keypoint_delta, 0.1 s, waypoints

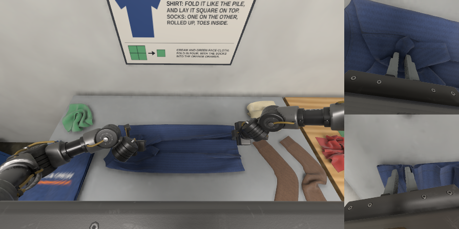R 336 706 362, 0 94 35, -1 35 -94, 17. L -178 705 318, 1 87 50, 100 0 -1, 15. Base. Head 0 54. Camera 1551, 0 81 58, 100 0 0

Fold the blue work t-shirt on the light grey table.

R500499498500496510500502493 L501500500518501501480500501 B501500500 E504497
